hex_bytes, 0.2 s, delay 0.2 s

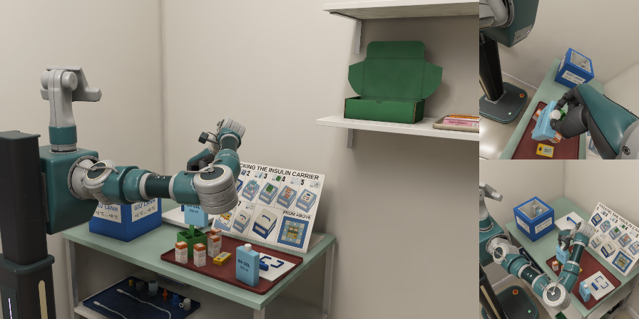R -133 400 1338, -8 99 -13, -80 2 61, 7, tips 16 30 124, 19 60 126, 7 44 64, -10 42 56, -22 41 51. Base. Camera 677, 0 22 98, 100 -2 0

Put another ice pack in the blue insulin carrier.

811A4074F81D7F87DEFFF800800800800800800800800800800800800800800800800800800
